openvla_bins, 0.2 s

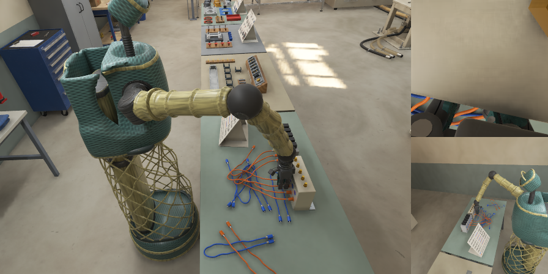R 404 248 1346, 12 76 64, 1 65 -76, 15. Base. Camera 1141, -5 -76 -65

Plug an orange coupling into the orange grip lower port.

129 128 128 128 128 128 63 128 128 128
